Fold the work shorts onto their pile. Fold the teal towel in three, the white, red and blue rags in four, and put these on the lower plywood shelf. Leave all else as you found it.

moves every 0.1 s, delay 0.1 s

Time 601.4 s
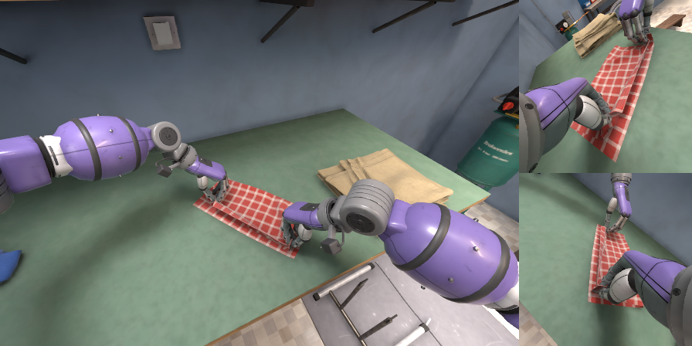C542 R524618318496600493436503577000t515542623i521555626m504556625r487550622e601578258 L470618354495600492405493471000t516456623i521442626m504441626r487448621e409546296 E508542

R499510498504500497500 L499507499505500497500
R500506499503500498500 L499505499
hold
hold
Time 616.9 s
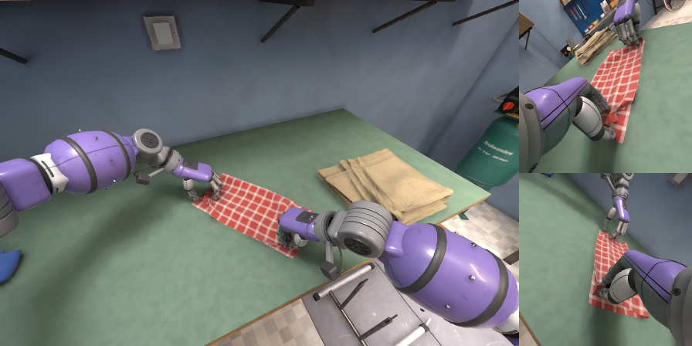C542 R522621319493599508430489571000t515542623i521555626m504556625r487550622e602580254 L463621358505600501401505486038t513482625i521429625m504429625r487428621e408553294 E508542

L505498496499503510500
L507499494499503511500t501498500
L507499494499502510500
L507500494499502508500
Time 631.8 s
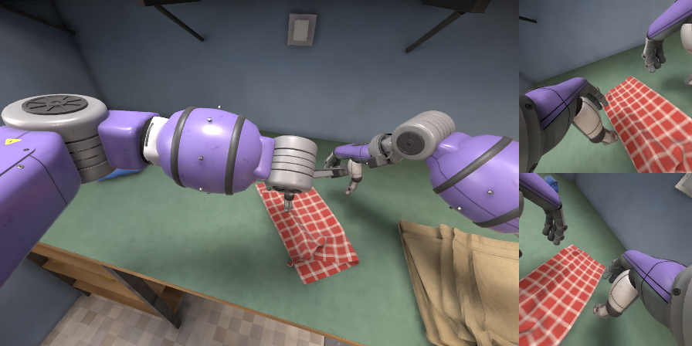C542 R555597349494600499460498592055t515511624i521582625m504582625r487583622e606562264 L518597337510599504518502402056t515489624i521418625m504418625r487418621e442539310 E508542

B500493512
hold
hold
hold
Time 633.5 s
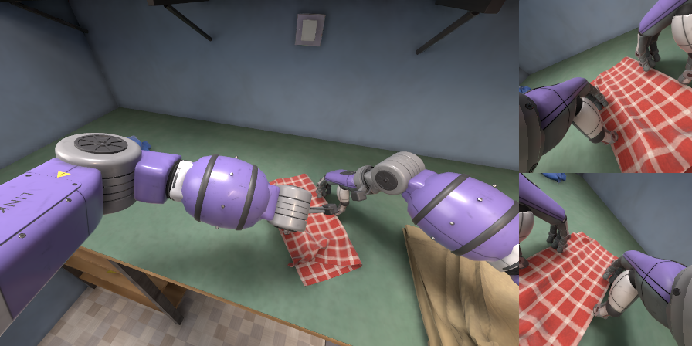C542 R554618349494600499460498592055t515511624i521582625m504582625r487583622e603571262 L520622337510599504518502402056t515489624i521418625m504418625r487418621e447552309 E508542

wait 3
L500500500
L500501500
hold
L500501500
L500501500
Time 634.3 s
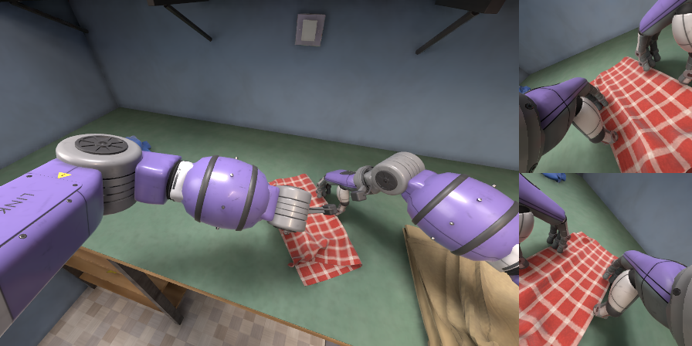C542 R554618349494600499460498592055t515511624i521582625m504582625r487583622e603571262 L520622337510599504518502402056t515489624i521418625m504418625r487418621e447553309 E508542

hold
L500501500
hold
L500501500
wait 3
L502501500
L503501501
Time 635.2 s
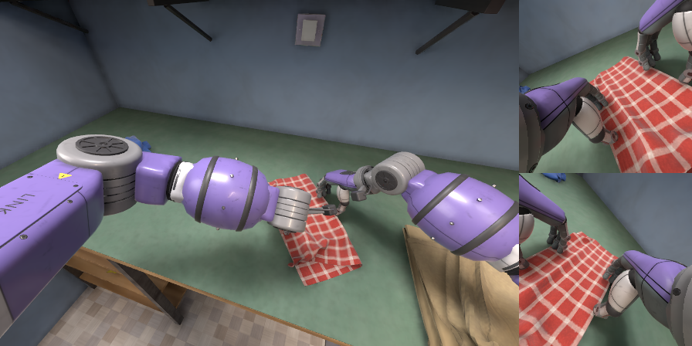C542 R554618349494600499460498592055t515511624i521582625m504582625r487583622e603571262 L520622337510599504518502402056t515489624i521418625m504418625r487418621e447553309 E508542

L503500501t501500500m501499501
L503500501
L503501501
L503501501
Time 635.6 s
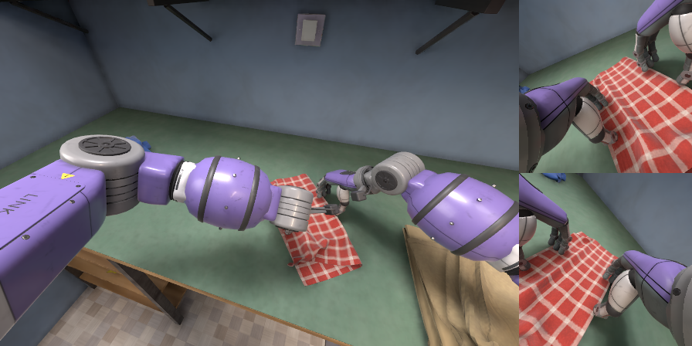C542 R554618349494600499460498592055t515511624i521582625m504582625r487583622e603571262 L521622338510599504518502402056t515489624i521418625m504417626r487418621e449553309 E508542

L503501501
hold
hold
L501501500m500500499
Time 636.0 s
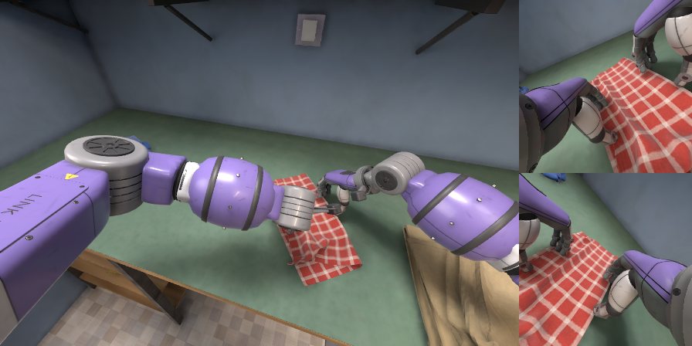C542 R554618349494600499460498592055t515511624i521582625m504582625r487583622e603571262 L522622338510599504518502402056t515489624i521418625m504417626r487418621e449553309 E508542

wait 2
Lm499500500
L500498500
L500493500t501500500
L498490500
L494492498
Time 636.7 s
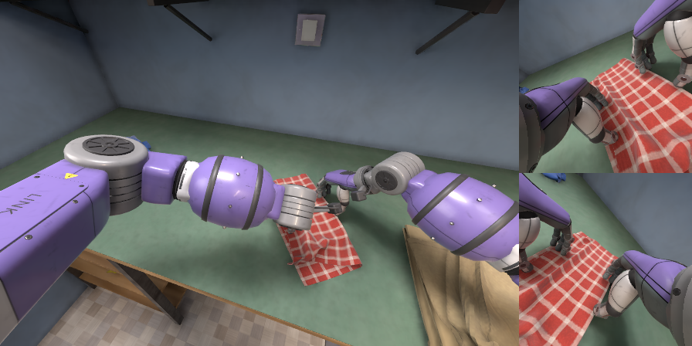C542 R554618349494600499460498592055t515511624i521582625m504582625r487583622e603571262 L522620338510599504518502402056t515489624i521418625m504417625r487418621e449552309 E508542

L490496498
L490501497
L492503498
hold
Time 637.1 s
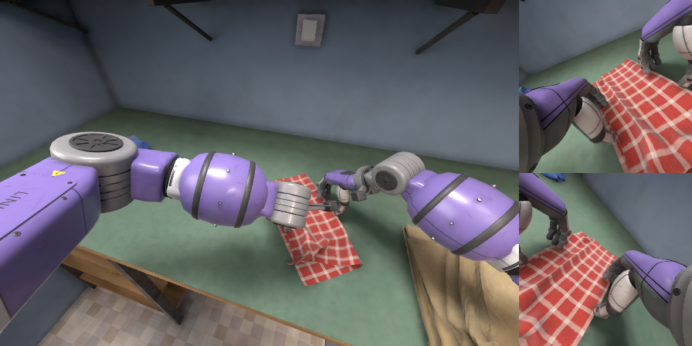C542 R554618349494600499460498592055t515511624i521582625m504582625r487583622e603571262 L519619337510599504518502402056t515489624i521418625m503417625r487418621e446552309 E508542

hold
hold
R499504500 L500503499
R499508500500500499500 L499505499
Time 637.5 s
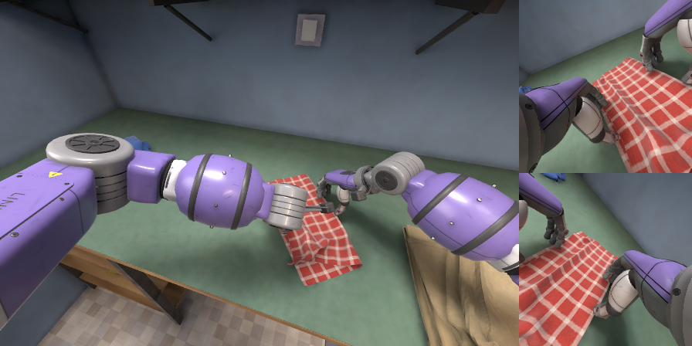C542 R554618349494600499460498592055t515511624i521582625m504582625r487583622e603571262 L518620337510599504518502402056t515489624i521418625m503417625r487418621e445552308 E508542

R499510499 L499506500500501500500
R499509499 L499506500
R499506500 L499504499
hold
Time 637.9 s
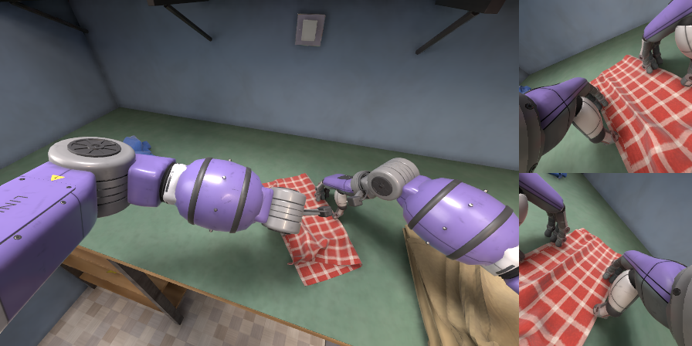C542 R554622348495600499460499592055t515511624i521582625m504582625r487583622e602572262 L518622336510599504517502402056t515489624i521418625m503417625r487418621e444554308 E508542

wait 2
R500501500 L500501500
R500503500 L500503500
R500504500 L500504500
R500504500 L500504500m501500500
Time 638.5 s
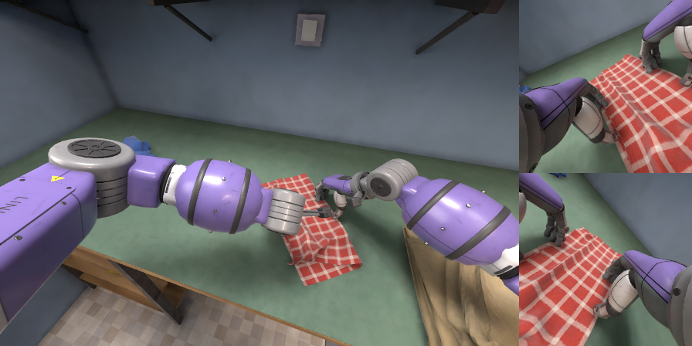C542 R554623349495600499460499592055t515511624i521582625m504582625r487583622e602573262 L518622336510599504518502402056t515489624i521418625m503418625r487418621e444554308 E508542

R500505500t500500501
Rm500501501 Lt499500500m501500501
hold
Rt501501501
R500505499
Rm501502500
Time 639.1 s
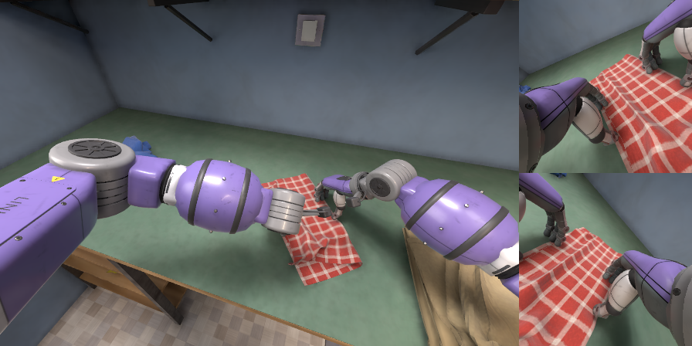C542 R554622349495600499460499592055t515512625i521582625m504582625r487583622e602573262 L518622337510599504518502402056t515489624i521418625m504418625r487418621e445554308 E508542

Rt501500500 Lt499499501
hold
Lm499500500
Rm500502501
hold
Rt501500500
R500505500498500500500
Lt500500499
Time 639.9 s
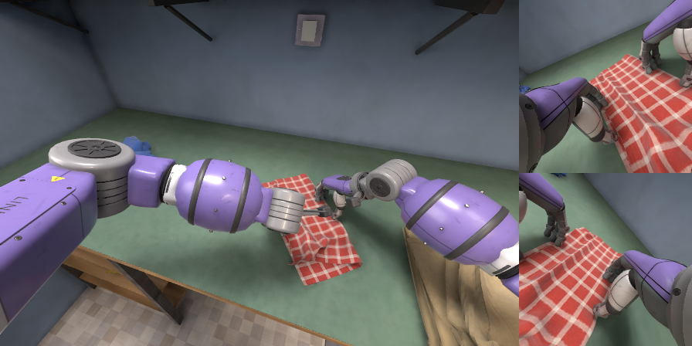C542 R554622349495600499461500592055t515512625i521582625m505582625r487583622e602572263 L518622337510599503517502402056t515488625i521418625m504418625r487418621e444554308 E508542

Lm501500500
R500504499t501500499m499502501
L500503500499500500500
Rm499502501 L500503500
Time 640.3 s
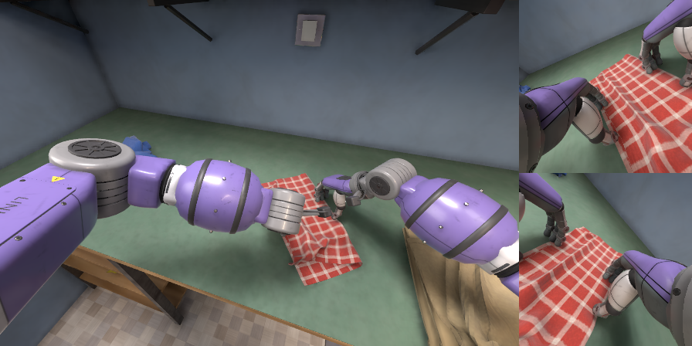C542 R554622349495600499460499592055t516512624i521582625m504582625r487583622e602572263 L518623337510599503517501402056t515489624i521418625m504418625r487418621e444554308 E508542

Rt499500500
hold
Rm500503501 Lm500499501
Li500499500
Rt500504500i500498500m500500501r500495500 Lt500496500i500502500m500500501r500504500
R500505500t500511500i499494500m500497500r500494500 L500504500t500489500i500506500m500502500r500505500
Rt501517498i499491499m500495499 Lt501483498i500509499m500505499r500505500
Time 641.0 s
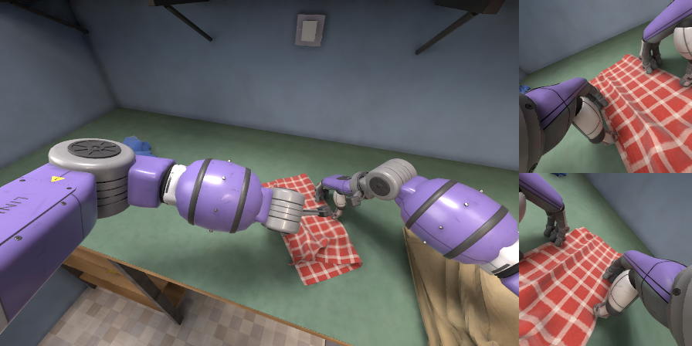C542 R554623349495600499460499592051t515515624i521580625m504581625r487579622e602573263 L518623337510599503518502402053t515487624i521420625m504418625r487421621e444554308 E508542

Rt501515498i500492499m500495499r500496500 Lt501483498i500509499m500506499r500504500
Rt501513498i500493499m500493500r500496500 Lt501485498i500508499m500507500r500504500
Rt500504500i500497500r500495500 Lt500495500i500505500m500506501r500505500
Rt500500501 Li500502500m500505500
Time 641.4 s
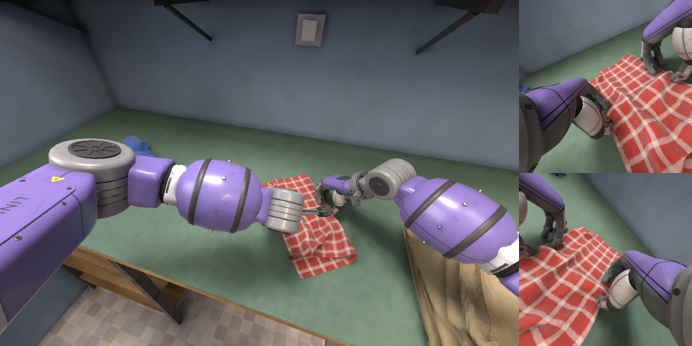C542 R553623349495600499460499592030t516529622i521571624m504579624r487575622e601573262 L518623337510599503517502402030t516470622i521429624m504421624r487425621e444554308 E508542

R501505498t499494501i500502501m500496500r501500500 L500504498t499506501i500498500m500504500r501500500
Rt499490501i500505501m500498500r500504500 Lt499511501i500495500m500502500r500496500
Rt499489501i500505501m500499501 Lt499512502i500494501m500501501
Rt499490501i500504500r500503500 Lt499511501i500495501r500497500
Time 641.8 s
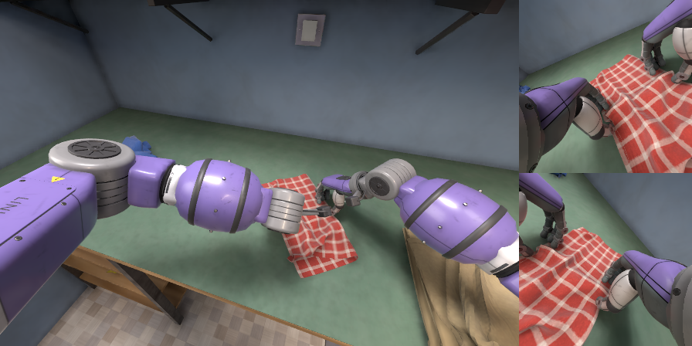C542 R553623349495600499460499592038t515523623i521574625m504578625r487576622e601573263 L518623337510599504517502402038t515477623i521426625m504422625r487424621e444554308 E508542

Rt500492501i500503500m500498501 Lt500509501
Rt500499500i500501500m500499500r500498500 Lt500501500i500501500m499500500r500502500
Rt500507500i500496500r500495500 Li500501500
Rt501513498i500492499m500497499 Lt501492499i500505499m500502500r500505500
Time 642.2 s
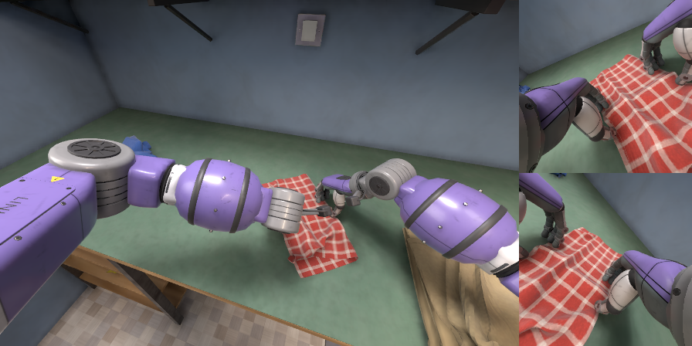C542 R554623349495600499460499592043t515519624i521575625m504578625r487574622e601573263 L518623337510599503517502402042t515480624i521425625m504422625r487425621e444554308 E508542

Rt501518497i500490499m500495500 L500504499500500501500t501486498i500508499m500504500
Rt501516497i500492499 Lt501483497i500509499m500506500
Rt501510498i500494499m500494500r500498500 L500504499t501487497i500507499m500507499r500502500
Rt501506499i500495499m500493500r500496500 Lt501491498i500506499m500508499r500503500
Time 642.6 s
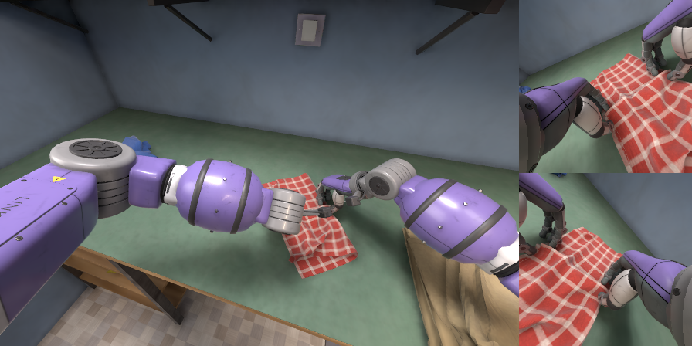C542 R553623349495600499460499592020t516536621i521566624m504576624r487571622e601573262 L518623337509599504517503402024t516466622i521433624m504423625r488429621e445554308 E508542

Rt500505499i500496499m500493500r500496500 L501504498i499505499m500508499r500504500
R501505497499500500500t500504499i500497500m500493500r500496500 L501504498t500496500r500504500
Rt500504499i500497500m500493500r500497500 Lt500496499i500504499m500506500r500504500
Ri500497500r500497500 Li500504499
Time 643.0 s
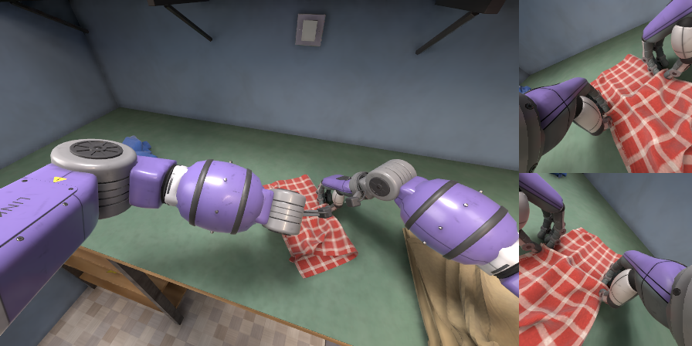C542 R553623349495600499460499592010t516541620i521561623m504571624r488566622e602573262 L518623337509599504517503402011t516459621i520438623m504429624r488434621e445554308 E508542

R500505498499500500500t500503499i500497499m500494499r500497500 Lt500497499m500505500r500503500
Rt500504499i500497499m500494499r500497500 Li500503500m500505500
R501505498 L501505498500500500500t500497500i500503500
R501505498499500500500m500495500 Lr500501500
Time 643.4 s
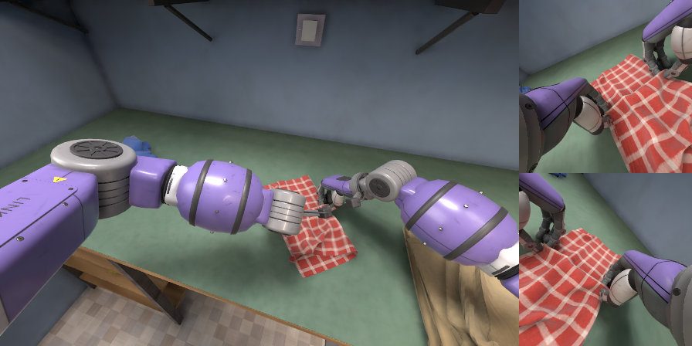C542 R553623349495600500460498592007t516542621i521559623m504569624r488563622e602573262 L518623337509599505518503402007t517458620i521440624m504432624r488436621e445554308 E508542

Ri500497500m500495500 L501504498t500496499i500503499m500505500r500502500
Rt500504499r500499500 Lt500495499i500504499
R501506498500500500500 Lr500502500
Rt500505499i500496499m500495500r500498500 Li500505499m500505499
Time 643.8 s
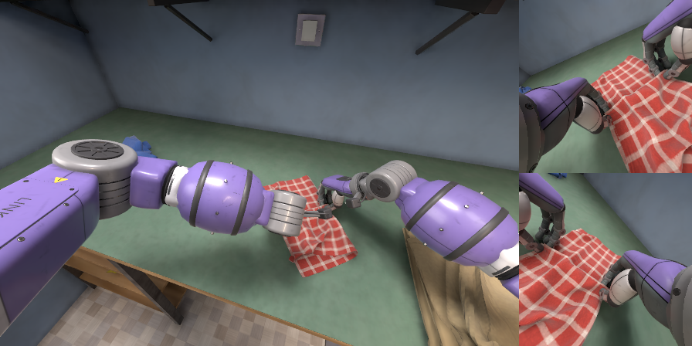C542 R553623349495600500460498592007t516542621i521559624m504568624r488562622e602573262 L518623337509599506518504402006t517457621i521440624m504433624r488438621e445554308 E508542

R501505498t500506498m500494499 Lt500495498r500502500
L500504498500500500500i500506499m500506500
R501505499499500500500i500495499r500499500 Lt500495498m500505500
Lt500494498i500506498
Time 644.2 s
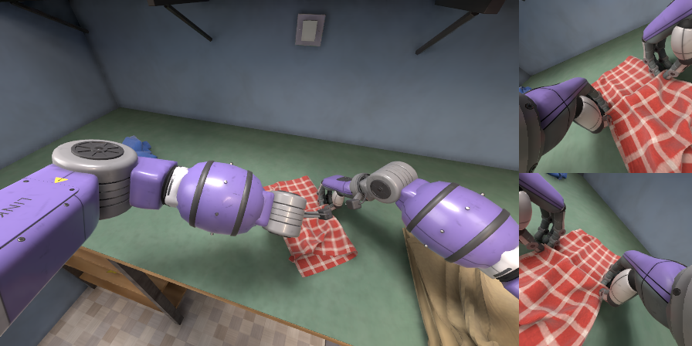C542 R553623349494600501460497592005t516542621i521559624m504567624r488560622e602573261 L518623337509599506518505402005t517457621i521440625m504435625r488440621e445554308 E508542

Rt500506498 Lt500493498i499507498m500505499r500501500
Rt500506498m500497500r500499500
Rt500506498i499494498
Rr500499500 Lt500493497m500505499r500501500
Rt500507498i499493498m500499500r500499500
Ri500493498m500499500r500499500 Lm500505499
Rr500499500
R501504500t501507498m500499500r500499500
